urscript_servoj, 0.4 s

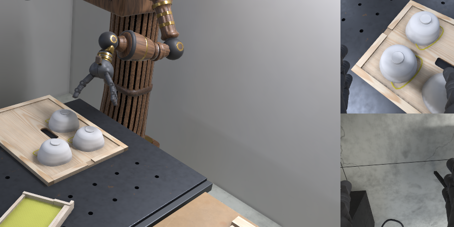R joints 53 0 61 0 -114 -90, 698 -238 255, 0 0 -100, 0 100 0, 126, tips 0 -75 145, 23 74 147, 0 74 147, -23 74 147. L joints -4 34 114 1 -75 133, 544 473 177, 58 42 -69, 52 -85 -9, 126, tips 0 75 144, 23 -74 147, 0 -74 146, -23 -74 147. Torso joints 917. Camera 1533 1574 942, -70 -53 -47, -66 74 15
servoj([0.9192, 0.0018, 1.0727, 0.0009, -1.9924, -1.5700]) # right
rq_move(0) # right
set_thumb([0.000, -0.075, 0.145]) # right
set_index([0.023, 0.074, 0.147]) # right
set_middle([0.000, 0.074, 0.147]) # right
set_ring([-0.023, 0.074, 0.147]) # right
servoj([-0.0750, 0.5906, 1.9966, 0.0091, -1.3137, 2.3145]) # left
rq_move(0) # left
set_thumb([0.000, 0.075, 0.144]) # left
set_index([0.023, -0.074, 0.147]) # left
set_middle([0.000, -0.074, 0.146]) # left
set_ring([-0.023, -0.074, 0.147]) # left
set_torso([0.917])

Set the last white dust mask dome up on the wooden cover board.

servoj([0.9189, 0.0016, 1.0750, 0.0006, -1.9941, -1.5695]) # right
servoj([-0.0776, 0.5944, 1.9970, 0.0113, -1.3114, 2.3175]) # left
set_thumb([0.000, 0.074, 0.145]) # left
set_middle([0.000, -0.074, 0.147]) # left
